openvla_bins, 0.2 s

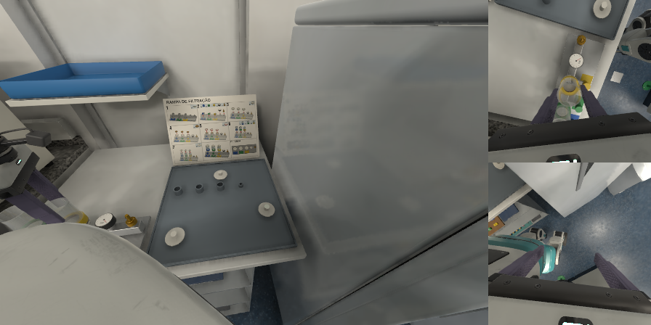R 255 235 22, 0 76 64, 85 34 -40, 128. L -473 123 414, 0 77 64, 53 55 -65, 55. Base. Head 31 40. Camera 1372, 0 -77 -64

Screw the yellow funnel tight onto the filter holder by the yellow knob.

128 128 128 128 128 128 255 128 128 129 128 191 181 89 128 128 128 128 128
